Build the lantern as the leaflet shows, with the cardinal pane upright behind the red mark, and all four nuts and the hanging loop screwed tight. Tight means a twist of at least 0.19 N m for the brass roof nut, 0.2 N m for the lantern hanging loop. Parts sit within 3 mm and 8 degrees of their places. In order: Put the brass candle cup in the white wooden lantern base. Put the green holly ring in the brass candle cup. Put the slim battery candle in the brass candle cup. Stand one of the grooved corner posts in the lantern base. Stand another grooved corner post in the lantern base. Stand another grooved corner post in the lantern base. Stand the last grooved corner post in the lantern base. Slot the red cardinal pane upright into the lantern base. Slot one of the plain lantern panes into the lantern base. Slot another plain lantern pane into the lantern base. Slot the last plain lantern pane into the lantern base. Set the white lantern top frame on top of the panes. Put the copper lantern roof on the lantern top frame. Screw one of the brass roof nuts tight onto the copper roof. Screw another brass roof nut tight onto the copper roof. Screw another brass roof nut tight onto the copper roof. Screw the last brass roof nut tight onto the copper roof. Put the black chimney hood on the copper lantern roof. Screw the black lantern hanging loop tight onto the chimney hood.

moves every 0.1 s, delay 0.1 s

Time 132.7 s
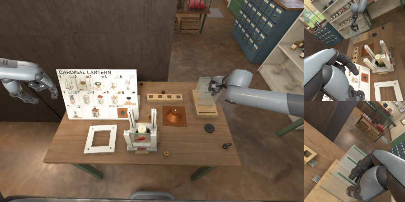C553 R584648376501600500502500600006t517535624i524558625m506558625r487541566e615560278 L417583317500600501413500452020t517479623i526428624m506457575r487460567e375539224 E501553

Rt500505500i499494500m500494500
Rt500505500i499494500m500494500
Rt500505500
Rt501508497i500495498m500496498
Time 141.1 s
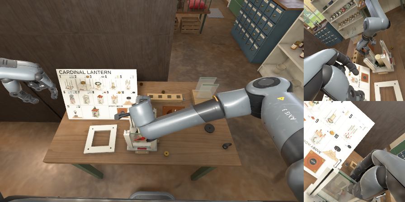C553 R488644344501600509502491600003t516537623i524556624m506556624r486543556e573572306 L417582317500600501413500452020t517479623i526428624m506457575r487460567e375539224 E501553

R501491500i501507501r500499505
R500487500t500496501r500499505e502492502
R500486500i500501500r500499506e501490503
R500491500r500499505
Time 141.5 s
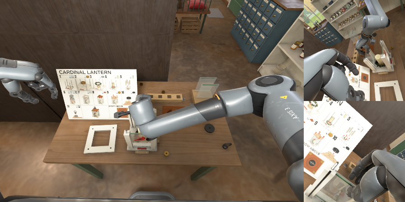C553 R488639344501600509501491600015t516531623i525563625m506562625r487541562e574569307 L417582317500600501413500452020t517479623i526428624m506457575r487460567e375539224 E501553

R500497500r500499505
hold
hold
hold
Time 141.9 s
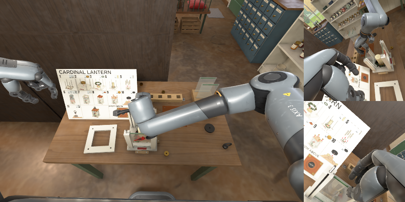C553 R488638344501600509502491600015t516531623i525562625m506562625r487540567e574568307 L417582317500600501413500452020t517479623i526428624m506457575r487460567e375539224 E501553

hold
R503488501t501495500i500505500m500505500
R509476504
R525474512499500500500
R540477520t500498500e536477490
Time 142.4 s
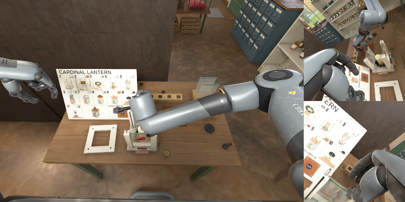C553 R491632345501600509501491600023t517527623i525567625m506566625r487540567e580564306 L417582317500600501413500452020t517479623i526428624m506457575r487460567e375539224 E501553

R550483525498500500500e540476485
R554488527e541478480
R555491527498500500500e538482477
R555492527e533483477
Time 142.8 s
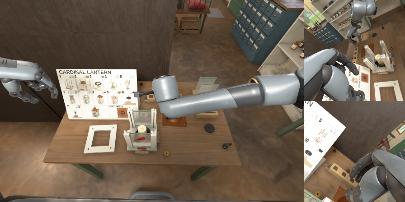C553 R512625356501600507501493600024t517526623i525567625m506567625r487540567e597554298 L417582317500600501413500452020t517479623i526428624m506457575r487460567e375539224 E501553

R555495527499500500500e527485479
R554498527498501500500e522488480
R555502528e518491482
R555508528499500500500e514494485
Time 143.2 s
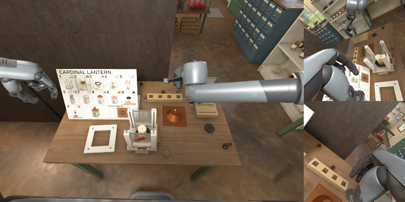C553 R536624368501600505502495600025t517526623i525567625m506567625r487540567e607550289 L417583317500600501413500452020t517479623i526428624m506457575r487460567e375539224 E501553

R555513527499500500500
R553514526499500500500
R553516526498500500500
R552516526
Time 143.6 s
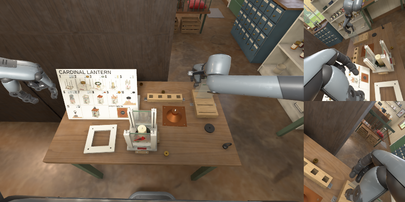C553 R560629379500600502501498600025t517526623i525567625m506567625r487540567e610549285 L417582317500600501413500452020t517479623i526428624m506457575r487460567e375539224 E501553

R549516524499501500500e497502504
R544516521
R532514516
R519514509
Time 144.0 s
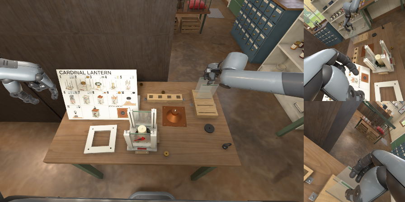C553 R581637389500600500502500600025t517526623i525567625m506567625r487540567e609552287 L417583317500600501413500452020t517479623i526428624m506457575r487460567e375539224 E501553

R508507504
hold
hold
hold
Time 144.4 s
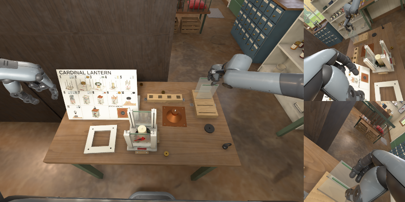C553 R584639390500600501502499600025t517526623i525567625m506567625r487540567e608553288 L417583317500600501413500452020t517479623i526428624m506457575r487460567e375539224 E501553

R500500500
R500501501
hold
hold
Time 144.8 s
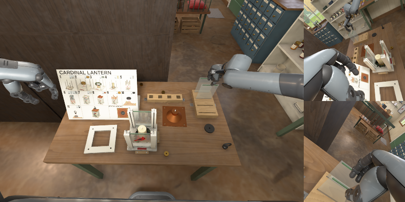C553 R584640390500600501502499600025t517526623i525567625m506567625r487540567e608553288 L417583317500600501413500452020t517479623i526428624m506457575r487460567e375539224 E501553

hold
R500509499499499500500t500505500i499495500m500495500
R500518499
R500521500i499495500m500495500
R500517500t500504500i499494500m500495500
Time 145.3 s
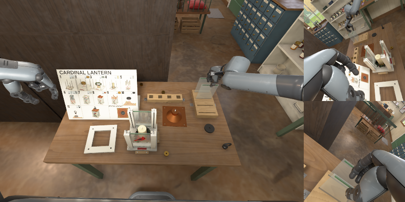C553 R584645390500600500501500600017t517530623i525563625m506563625r487540567e607556289 L417583317500600501413500452020t517479623i526428624m506457575r487460567e375539224 E501553

R500510500t500504500i499494500m500495500
Ri499494500m500495500
Rt500504500i499494500m500495500
Rt500504500i499494500m500495500
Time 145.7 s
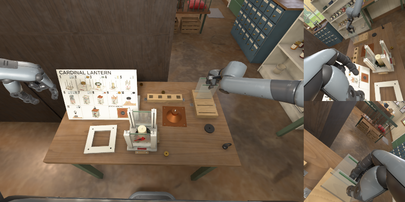C553 R584648390500600500501500600007t517534623i524557625m506558625r487540567e606558289 L417583317500600501413500452020t517479623i526428624m506457575r487460567e375539224 E501553

Rt500504500m500495500
Rt500504500m500496500
Rt500507498i500494498m500497498
Rt502522490i499487494m500491494r500500497
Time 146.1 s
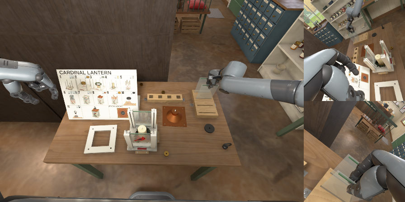C553 R584648390500600500501500600000t517537624i524553625m506553625r487540567e606558289 L417583317500600501413500452020t517479623i526428624m506457575r487460567e375539224 E501553

Rt505535481i498480490m500484490
Rt506537479i498479489m500483489r500500497
Ri498478489r500500497
Rt506536480m500483490r500500497
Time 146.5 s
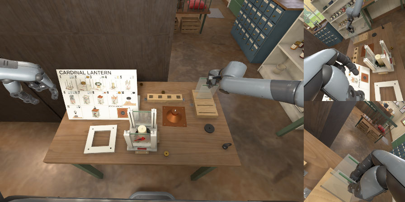C553 R584648390500600500501500600000t516539623i524552625m506552624r487540563e606558289 L417583317500600501413500452020t517479623i526428624m506457575r487460567e375539224 E501553

hold
Rr500500497
hold
hold
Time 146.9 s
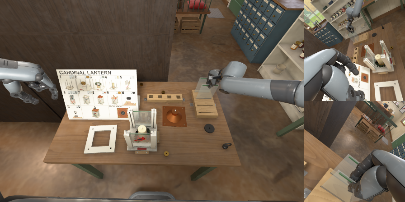C553 R584648390500600500501500600000t516539623i524552625m506552624r487540559e606558289 L417583317500600501413500452020t517479623i526428624m506457575r487460567e375539224 E501553

Rr500501498
R500499499
hold
Rt507536480r500501499
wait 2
R500494499
R500488499
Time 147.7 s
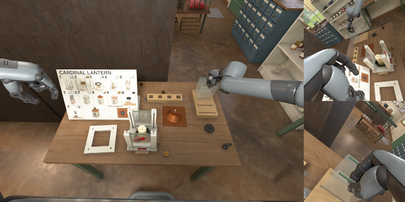C553 R584647390500600500501500600000t516539623i524552625m506552624r487542557e606558289 L417583317500600501413500452020t517479623i526428624m506457575r487460567e375539224 E501553

R500482500
R499477499500499500500
R491472494499496500500e506480495
R481467489499492500500e507475493
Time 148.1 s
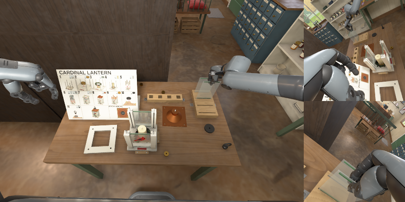C553 R582638389500600500499500600000t517539623i524552625m506552624r487542557e608551287 L417583317500600501413500452020t517479623i526428624m506457575r487460567e375539224 E501553

R470464483500488500500e508475490
R462462478500484501500e507476490
R458463476499482501500e505478491
R457463476499482501500e503478492
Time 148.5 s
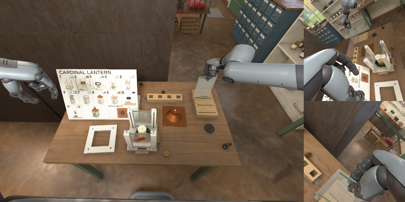C553 R565620380500600500474500597000t517539623i524552625m506552624r487542557e612541283 L417582317500600501413500452020t517479623i526428624m506457575r487460567e375539224 E501553

R456463475500482501500e502478492
R456464475500482501500
R456463475499481501500
R456463475499481501500
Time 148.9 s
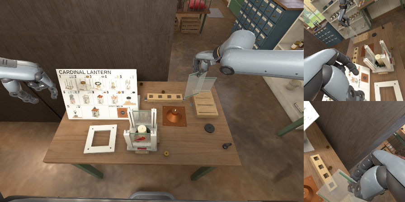C553 R548606371498600500452499588000t517539623i524552625m506552624r487542557e612533280 L417582317500600501413500452020t517479623i526428624m506457575r487460567e375539224 E501553

R455465475500481501500
R454468474500481501500
R452474473500480501500
R449482472500479501500e488490512
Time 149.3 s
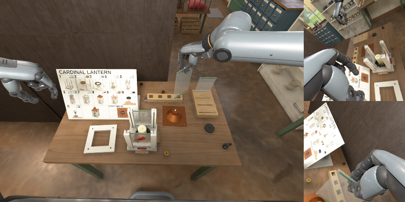C553 R525592358497600501426497568000t517539623i524552625m506552624r487542557e610528281 L417582317500600501413500452020t517479623i526428624m506457575r487460567e375539224 E501553

R447490471500478501500
R447496470500477501500
R447500470500477501500
R447502471501478502500
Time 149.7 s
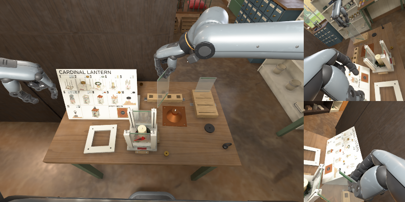C553 R505590347496600500410496543000t517539623i524552625m506552624r487542557e603528290 L417582317500600501413500452020t517479623i526428624m506457575r487460567e375539224 E501553

R447503470501478502500e473504525
R448503470501478501500e470504525
R451503472501480501500e469505523
R457505475501482502500
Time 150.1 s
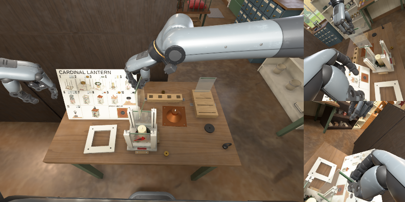C553 R482592335495600500401495512000t517539623i524552625m506552624r487542557e590530301 L417582317500600501413500452020t517479623i526428624m506457575r487460567e375539224 E501553

R468506482501487501500
R481508489500492501500
R492504495500496501500
R499501498t508536479i498477488m500484490r500501499
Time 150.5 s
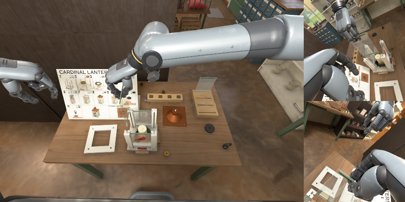C553 R472595329494600500400494497000t517539623i524552625m506552624r487542557e583533305 L417582317500600501413500452020t517479623i526428624m506457575r487460567e375539224 E501553

hold
hold
R501505501500501501500
R501510501500502502500
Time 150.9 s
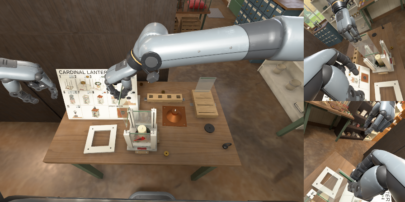C553 R472596329493600500400493498000t517539623i524552625m506552624r486543556e583534305 L417582317500600501413500452020t517479623i526428624m506457575r487460567e375539224 E501553

R501512501500502502500
R501511500
R501509500
R500505500
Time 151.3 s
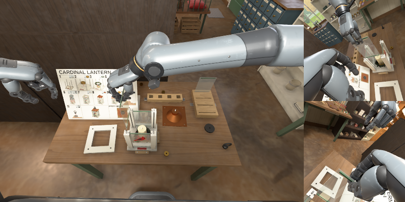C553 R472601330491600500400491499000t517540623i524552625m506552624r486543556e583536305 L417582317500600501413500452020t517479623i526428624m506457575r487460567e375539224 E501553

R500504499
R500503499
hold
R501500500
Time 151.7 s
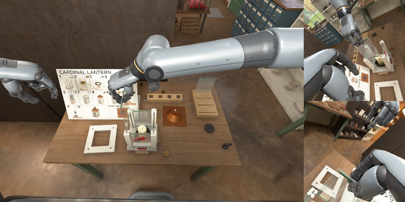C553 R472602330491600500400491499000t517540622i524552625m506552624r486543556e584537306 L417582317500600501413500452020t517479623i526428624m506457575r487460567e375539224 E501553

hold
Rt507535480i498476488m500484491
R500500500e499497500
R499501500e499496500
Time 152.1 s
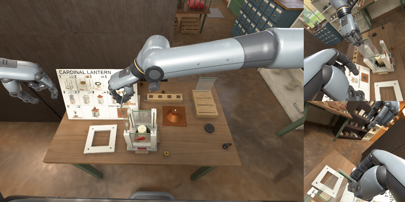C553 R473602330491600500400491499000t517539623i524552625m506552624r486543556e583536305 L417582317500600501413500452020t517479623i526428624m506457575r487460567e375539224 E501553

R499502499
R499503499
R500505499
R500505500
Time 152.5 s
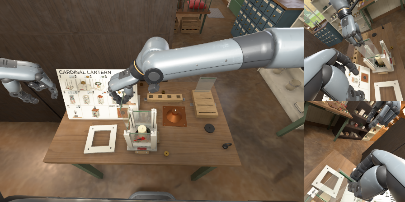C553 R472603330491600501400491499000t517540623i524552625m506552624r486543556e583536306 L417582317500600501413500452020t517479623i526428624m506457575r487460567e375539224 E501553

R501499500
R501499500
hold
hold
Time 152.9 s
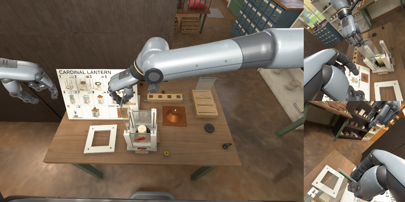C553 R472603330491600500400491499000t517540622i524552625m506552624r486543556e583536306 L417582317500600501413500452020t517479623i526428624m506457575r487460567e375539224 E501553

hold
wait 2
R500500500500498500500
R500501500500497500500
R500501500500497500500
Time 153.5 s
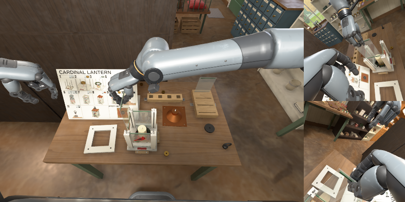C553 R472603330491600500400491498000t517540622i524552625m506552624r486543556e583537306 L417582317500600501413500452020t517479623i526428624m506457575r487460567e375539224 E501553

R500501499500497500500
hold
R501501500
R501501500500501500500
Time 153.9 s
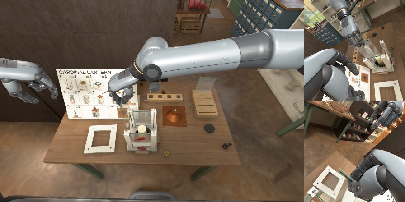C553 R472603329491600500401491495000t517540622i524553625m506552624r486543556e583538306 L417582317500600501413500452020t517479623i526428624m506457575r487460567e375539224 E501553

R500500500500504500500
R500500500500505500500
R500500500500505500500
R500500500499505500500
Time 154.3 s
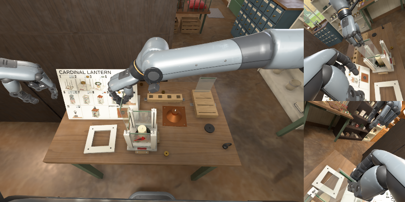C553 R472603330491600500400491500000t517540623i524552625m506552624r486543556e583536306 L417582317500600501413500452020t517479623i526428624m506457575r487460567e375539224 E501553

R500501500499504500500
R500500500500502500500
hold
R500500500500498500500
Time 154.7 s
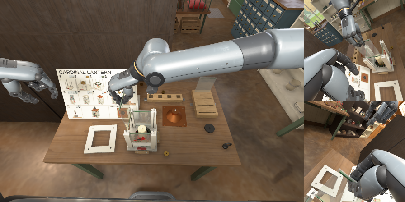C553 R472603330491600500401491505000t517540623i524552625m506552624r486543556e583536306 L417582317500600501413500452020t517479623i526428624m506457575r487460567e375539224 E501553

R500500500500496500500
R500500500501496500500
Rt506535481i498475487
R500500499500499500500
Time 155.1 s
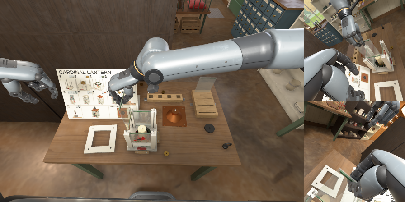C553 R472603330491600500400491500000t517540623i524553625m506552624r486543556e583537306 L417582317500600501413500452020t517479623i526428624m506457575r487460567e375539224 E501553

hold
hold
hold
R500498500
R501496500
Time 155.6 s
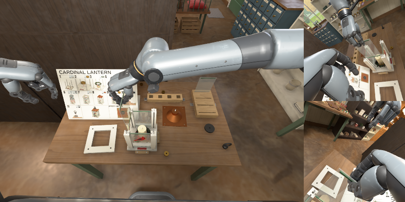C553 R472603329491600500400491500000t517539623i524552625m506552624r486543556e583537306 L417582317500600501413500452020t517479623i526428624m506457575r487460567e375539224 E501553

hold
R500498500
hold
hold
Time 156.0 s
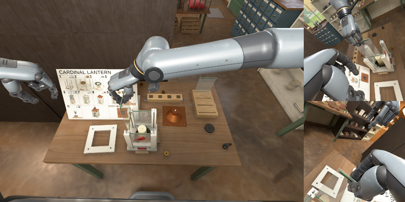C553 R472602329491600500400491500000t517539623i524552625m506552624r486543556e583536306 L417582317500600501413500452020t517479623i526428624m506457575r487460567e375539224 E501553

R500500500500499501500
R501501500500498503500
R502502501500497505500
R502504500500498504500
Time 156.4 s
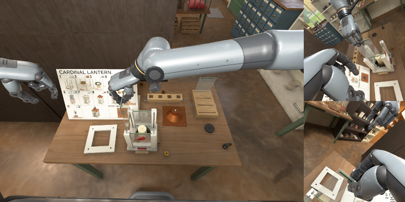C553 R472603330487599500401487497000t517539623i524552625m506552624r486543556e585539305 L417582317500600501413500452020t517479623i526428624m506457575r487460567e375539224 E501553

R502505500
R501506500
R499505500
R499504499
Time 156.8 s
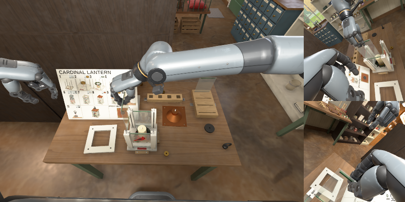C553 R472605330486599500401486496000t517539623i524552625m506552624r486543556e585541305 L417582317500600501413500452020t517479623i526428624m506457575r487460567e375539224 E501553

hold
hold
hold
hold
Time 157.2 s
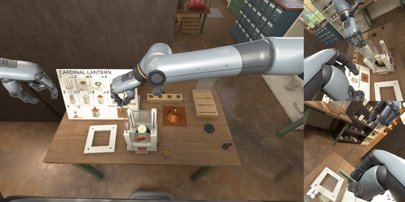C553 R472606330486599500401486496000t517539623i524552625m506552624r486543556e585541305 L417582317500600501413500452020t517479623i526428624m506457575r487460567e375539224 E501553

R500512500
R500525500
R500536500e496516503
R500542500e495517503
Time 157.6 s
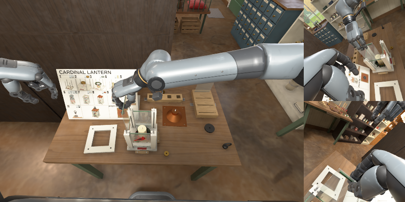C553 R472616330486599500401486496000t517539623i524552625m506552624r486543556e584546306 L417583317500600501413500452020t517479623i526428624m506457575r487460567e375539224 E501553

R501546500e493520503
R501546500e493524502
R500542500e493524501
R500538499e492520501
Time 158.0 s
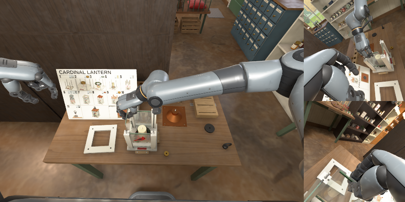C553 R473636330486599500401486496000t517539623i524552625m506552624r486543556e580556307 L417583317500600501413500452020t517479623i526428624m506457575r487460567e375539224 E501553

R501529499501500501500
R501518500
R500508500
hold
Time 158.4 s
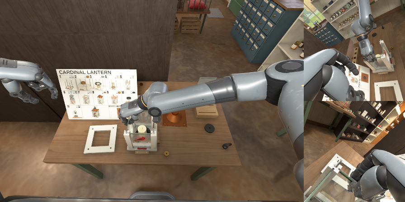C553 R473645330485599500401485496000t517539623i524552625m506552624r486543556e578560307 L417582317500600501413500452020t517479623i526428624m506457575r487460567e375539224 E501553

hold
Rt506534481i498474486
Rt505527487i498480490m500488493
Rt501510497i499493498m500496498
Rt500499500i500501500m500501500
R500499500t500499500i500501500m500501500
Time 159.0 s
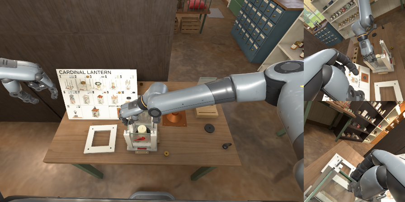C553 R473645330485599500401485496000t517538623i524553626m506552625r486543556e578561307 L417582317500600501413500452020t517479623i526428624m506457575r487460567e375539224 E501553

R500498500t500499500i500502500m500502500
Rt500499499i501506501m500503500
R501498500t500496499i501509499m500507500r500499502
R501495500t500493499i501514499m500508500r500499505
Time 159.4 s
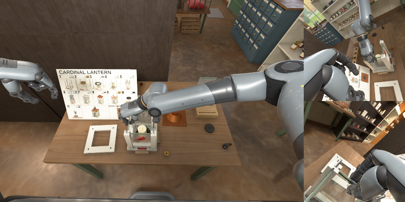C553 R473644330485599500401485496003t517535623i524554626m506555624r486543556e579560307 L417582317500600501413500452020t517479623i526428624m506457575r487460567e375539224 E501553

R500491500t500494500i501510498
R500487500t500498501i500505499r500499505
R500486499t500501501i500499500r500499505
R500491499r500499505
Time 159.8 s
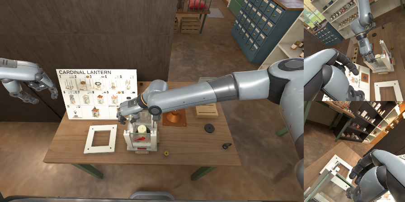C553 R473640330485599501401485496017t517529623i525565624m506562625r487542562e580558307 L417582317500600501413500452020t517479623i526428624m506457575r487460567e375539224 E501553

Rr500499504
hold
hold
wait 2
R501500500
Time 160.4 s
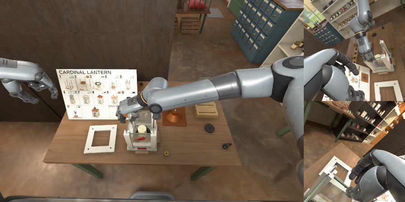C553 R473639330485599500401485496015t517531624i525563625m506562625r487540567e580557307 L417582317500600501413500452020t517479623i526428624m506457575r487460567e375539224 E501553

hold
hold
hold
R507493505499503499500t500496500i500504500m500505500
R517486511499507499500
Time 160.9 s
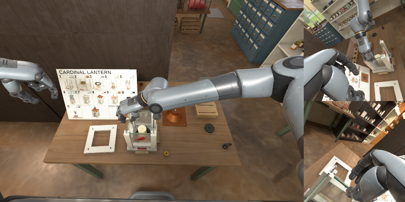C553 R473638330485599500401485497015t517531624i525563625m506562625r487540567e581556307 L417582317500600501413500452020t517479623i526428624m506457575r487460567e375539224 E501553

R529483520498512499500t500496500
R539483527498516499500i500502500e528482487
R545483531498519498500
R547485532497520498500
